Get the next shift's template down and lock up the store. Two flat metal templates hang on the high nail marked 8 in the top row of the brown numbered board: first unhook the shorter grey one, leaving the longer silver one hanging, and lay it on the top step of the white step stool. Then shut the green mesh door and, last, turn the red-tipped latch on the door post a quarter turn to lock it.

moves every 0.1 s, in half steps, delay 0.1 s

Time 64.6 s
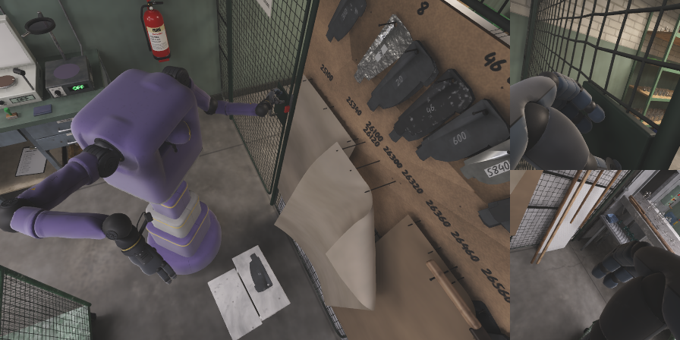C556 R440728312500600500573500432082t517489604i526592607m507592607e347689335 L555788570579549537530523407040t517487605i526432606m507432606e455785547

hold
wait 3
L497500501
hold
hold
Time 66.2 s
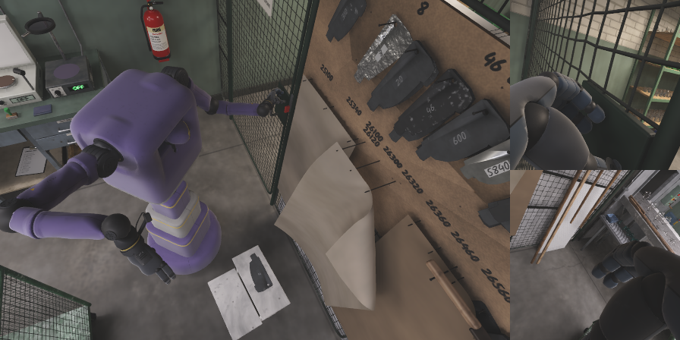C556 R439728311500600500573500432082t517489604i526592607m507592607e347689335 L556788570579548538530523407039t517487605i526432606m507432606e456784546

hold
L499498502
hold
hold
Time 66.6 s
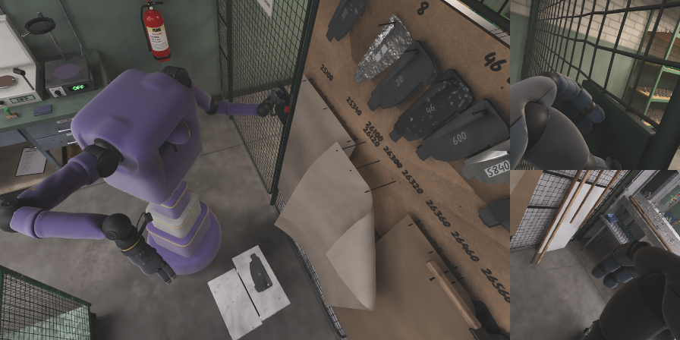C556 R440728311500600500573500432082t517489604i526592607m507592607e347689335 L556789570579549538530523407039t517487605i526432606m507432606e456784546

L484496492498500499500t500495500i500505500m500505500
L465496481496500498500t500492500m500503500
L453498469495500496500t501481497i500512497m500507499
L451500457493498492500t502472491i500519493m500510497
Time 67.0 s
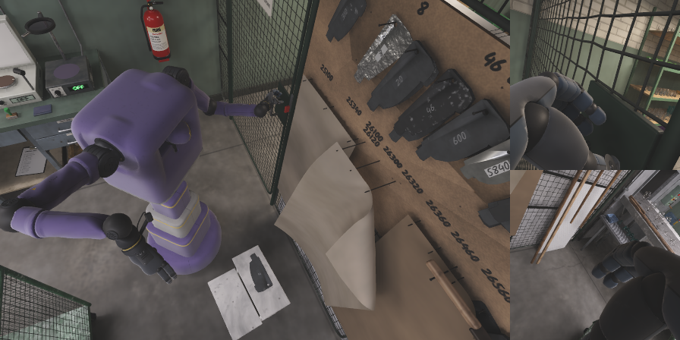C556 R440728312500600500573500432082t517489604i526592607m507592607e347689335 L550788566579549537530521407027t517479605i526437606m507437606e451787545

L460500444491498491500t500498500i500504500m500502500
L474500433489498490500t499512503i500495502m500495502e493514464
L498498428487496490500e511508457
L516496432485496489500
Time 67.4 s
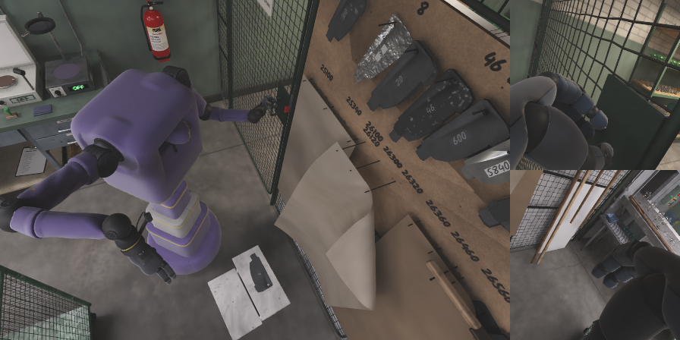C556 R440728312500600500573500432082t517489604i526592607m507592607e347689335 L546788551582545534534509406026t517480606i526438606m507438606e449790538

L529498447487496490500
L536498466489496490500
L540498490491498491500
L541498506
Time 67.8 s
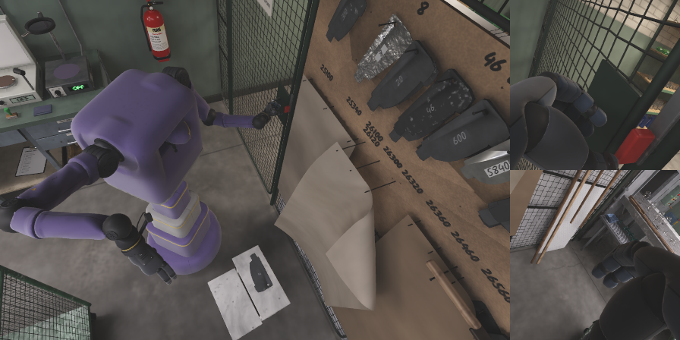C556 R440728311500600500573500432082t517489604i526592607m507592607e347689335 L553788544584543533536501407029t516482606i526437607m507437607e456789529

L540498514
L534498516
L519498511
hold
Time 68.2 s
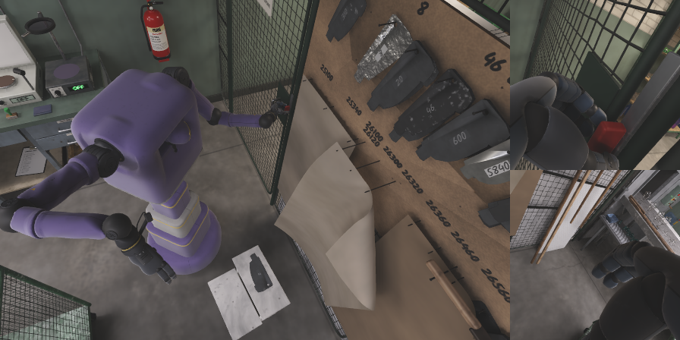C556 R440728312500600500573500432082t517489604i526592607m507592607e347689335 L560788546584542533536500407029t516482606i526437607m507437607e461786528

hold
hold
Lt500493500i500505500m500505500
hold
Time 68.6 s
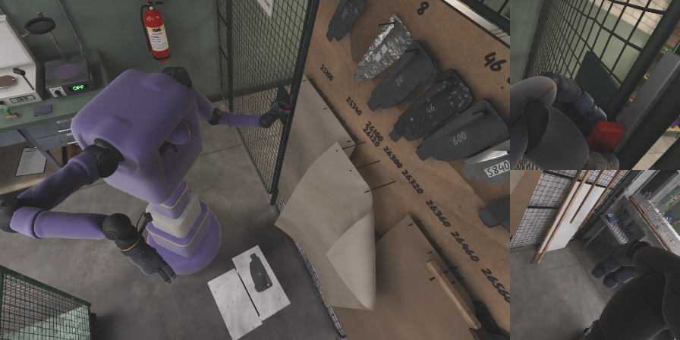C556 R440728312500600500573500432082t517489604i526592607m507592607e347689335 L560788546585542533536500407024t516479606i526439607m507439607e461786528

Lt500493500i500505500m500505500
Lt500495500i500505500m500505500
Lt500495500i500505500m500505500
Lt500495500i500505500m500505500
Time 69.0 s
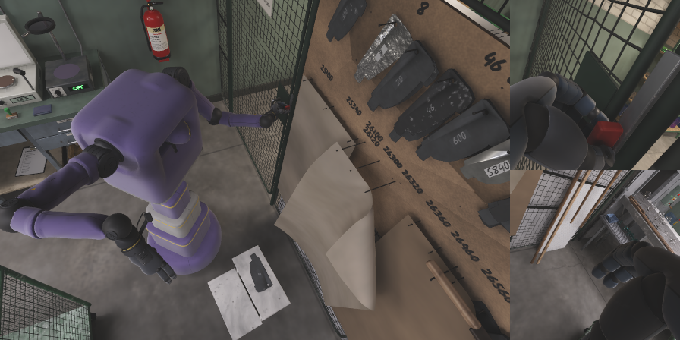C556 R440728311500600500573500432082t517489604i526592607m507592607e347689335 L560788546585542533536500407013t517474606i526445607m507445607e461786528

Li500505500m500505500
Lt500500499i500505500m500505500
Lt500497499i500501500m500501500
Lt501489497i500505498m500502499
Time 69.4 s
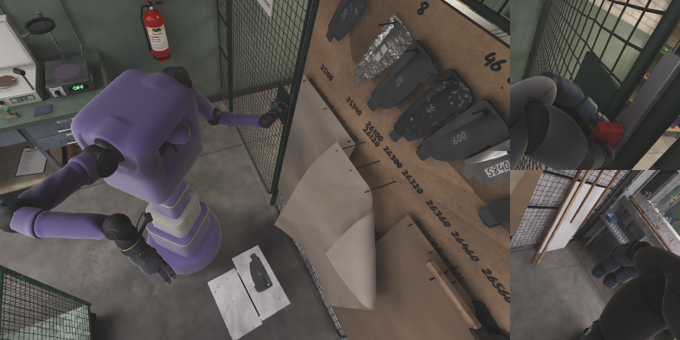C556 R440728312500600500573500432082t517489604i526592607m507592607e347689335 L560788546585542533536500407009t517473606i526448607m507448607e461786528

Lt502482494i500508495m500504497
Lt502479492i500512494m500506497
hold
Lt502481493m500507497
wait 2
L496498505484500492500
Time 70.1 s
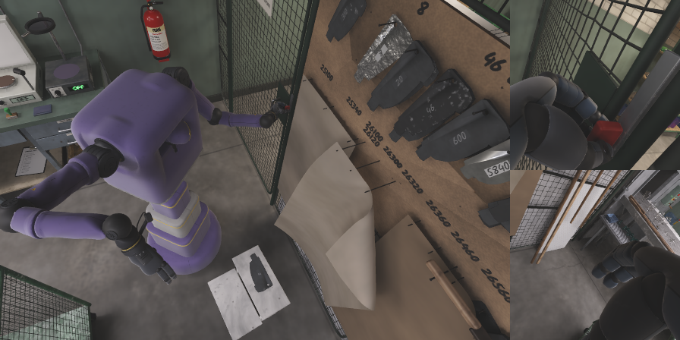C556 R440728311500600500573500432082t517489604i526592607m507592607e347689335 L560788546585542532536500407007t517471606i526448606m507448606e461786528

L496498505468500487500
L496498505463500485500e495502496
L496498505463500485500
L496498505463500485500
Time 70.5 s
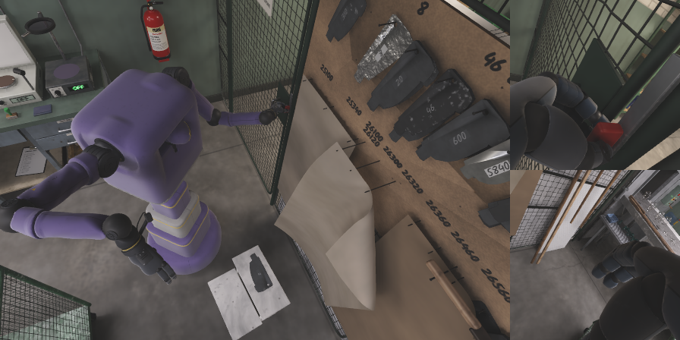C556 R440728311500600500573500432082t517489604i526592607m507592607e347689335 L560788546589541522535474410007t516471606i526448606m507448606e460787527

L496498505463500485500
L496498505463502485500
L496498505465502486500
L496498505465500486500
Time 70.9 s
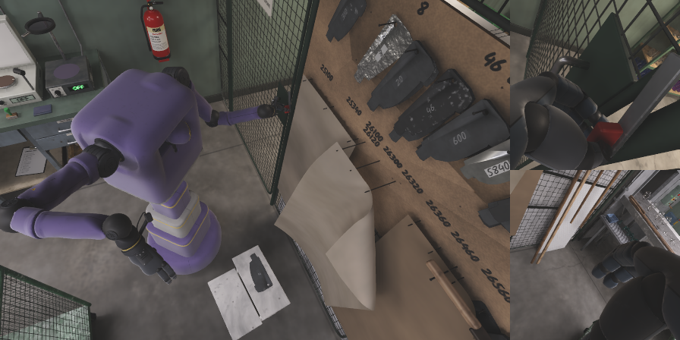C556 R440728311500600500573500432082t517489604i526592607m507592607e347689335 L560788546592536513531450419007t516471606i526448606m507448606e458788525

L496498503463500485500
L496498503463500485500e495504496
L496498505463500485500
L496498505463500485500
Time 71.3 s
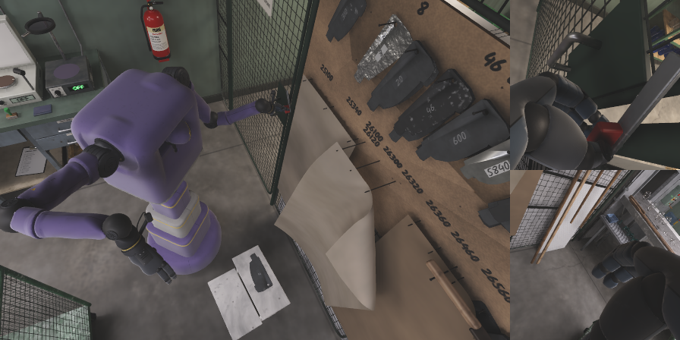C556 R440728312500600500573500432082t517489604i526592607m507592607e347689335 L560789546596528503524425438007t516471606i526448606m507448606e457789524

L496498503463500485500
L496498503465502486500
L496498503466502484500
L496498503464500483500
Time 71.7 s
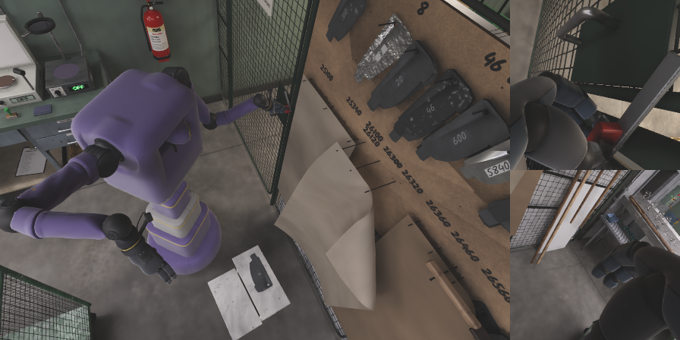C556 R440728312500600500573500432082t517489604i526592607m507592607e347689335 L560789546598517497515409461007t516471606i526448606m507448606e455790522

L496498503463500485500e495502497
L496496503463500485500
L496496503465502486500
L496498503465502486500
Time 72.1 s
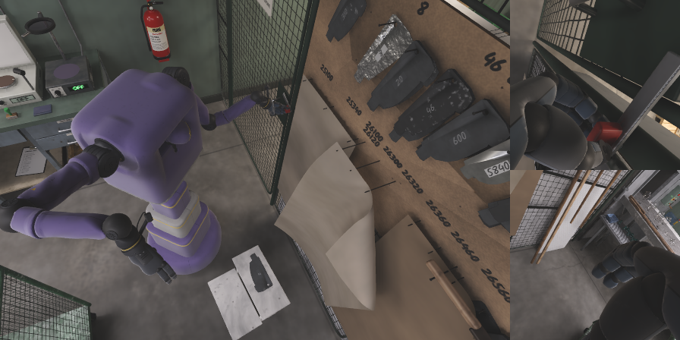C556 R440728312500600500573500432082t517489604i526592607m507592607e347689335 L560789546600506494505401487006t516470606i526448606m507448606e454790521

L496498503467500485500
L496496503478500490500
hold
hold
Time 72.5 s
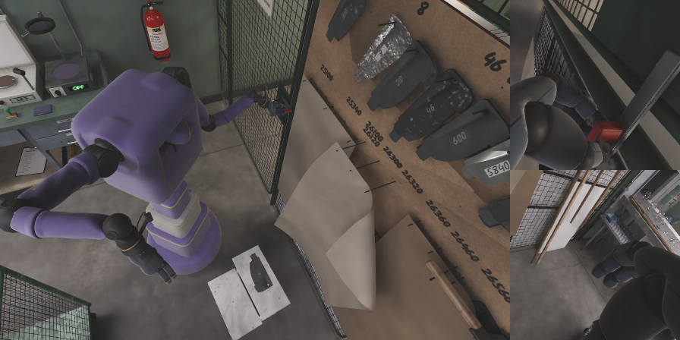C556 R440728312500600500573500432082t517489604i526592607m507592607e347689335 L560789546600498494498400504006t516470605i526448606m507448606e454791520

Lt503486495i500510496m500506498
Lt501495499i500503499m500502500
Lt500501500i500499500m500499500
Lt500503500i500497500m500497500
Lt500505500i500496500m500496500
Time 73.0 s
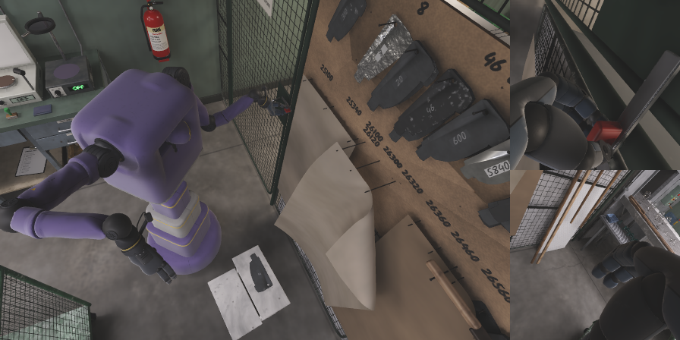C556 R440728312500600500573500432082t517489604i526592607m507592607e347689335 L560788546600498494498400503012t516472606i526444607m507444607e454791520

Lt500518500i500484499m500486499
Lt500525500i500473498m500477499
Li500480499
Li500490500m500490500
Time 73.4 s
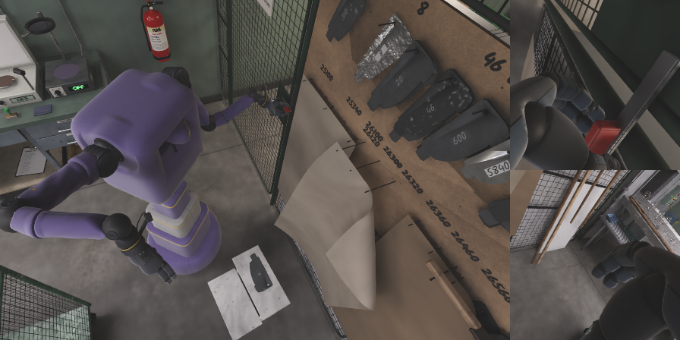C556 R440728312500600500573500432082t517489604i526592607m507592607e347689335 L560788547600498494498400503053t516492606i526424606m507424606e454791520

Lm500498500
hold
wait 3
L497498501
L493498501
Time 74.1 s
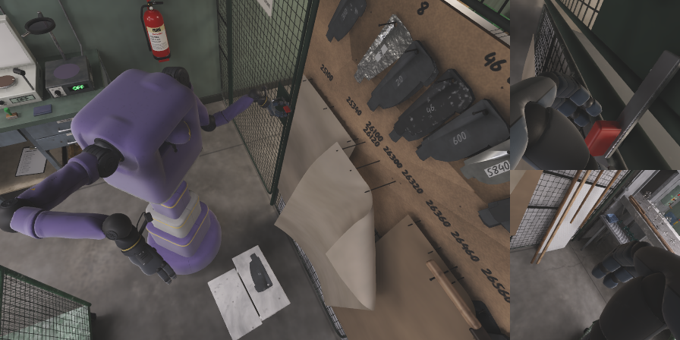C556 R440728312500600500573500432082t517489604i526592607m507592607e347689335 L560788546600498494498400503060t516498606i526422607m507422607e454791520

L487498499
L478500494
L469500490
L453498482
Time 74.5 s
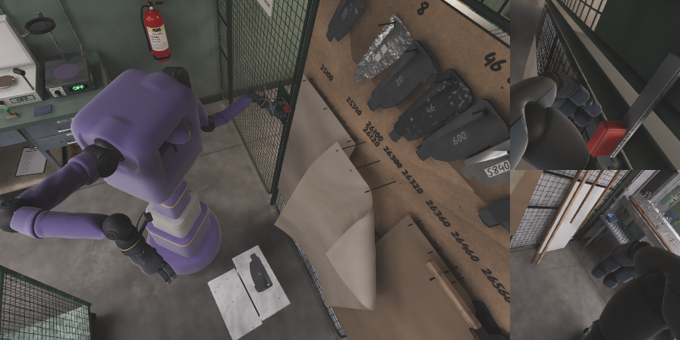C556 R440728312500600500573500432082t517489604i526592607m507592607e347689335 L557789545600498494498400503060t516498606i526422607m507422607e450792518

L440498476e449518483
L434498476e441518490
L437498475e434516509
L444498478e437514521
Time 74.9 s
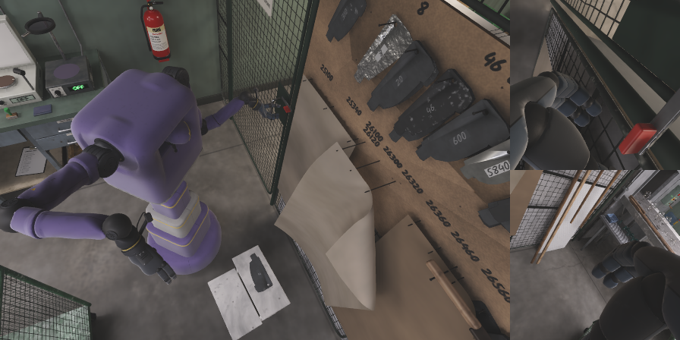C556 R440728311500600500573500432082t517489604i526592607m507592607e347689335 L544789541600498494498400503060t516498606i526422607m507422607e437796516

L455500483e447510524
L474500490e471504515
hold
hold
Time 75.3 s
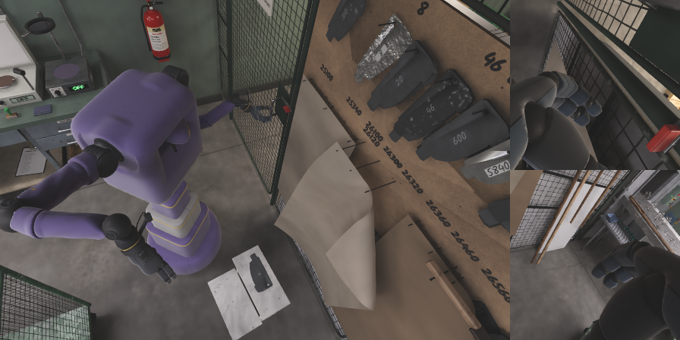C556 R440728312500600500573500432082t517489604i526592607m507592607e347689335 L536789537600498494498400503060t516498606i526422607m507422607e430797520

hold
hold
hold
L498498504
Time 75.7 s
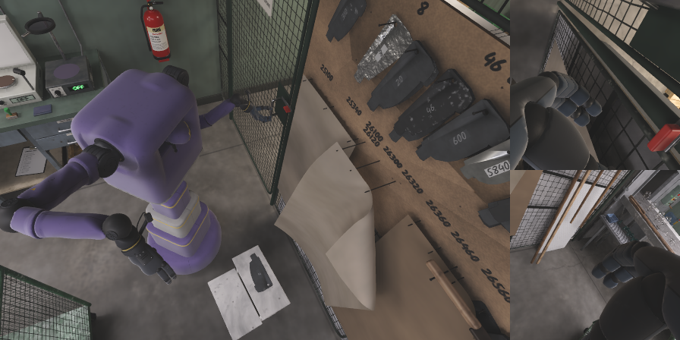C556 R440728311500600500573500432082t517489604i526592607m507592607e347689335 L537789537600498494498400503060t516498606i526422607m507422607e430797520

L498498504
L498498504
L498498504
hold
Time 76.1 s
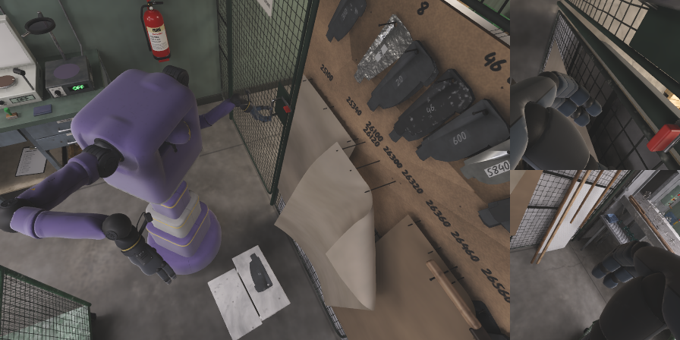C556 R440728311500600500573500432082t517489604i526592607m507592607e347689335 L537789538600498494498400503060t516498606i526422607m507422607e430797520

hold
hold
hold
hold
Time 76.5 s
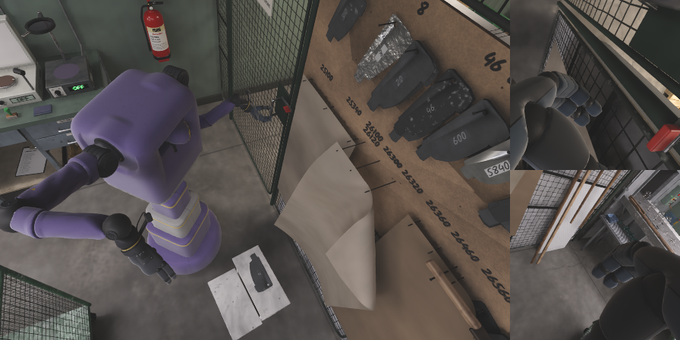C556 R440728311500600500573500432082t517489604i526592607m507592607e347689335 L537789538600498494498400503060t516498606i526422607m507422607e430797520

done
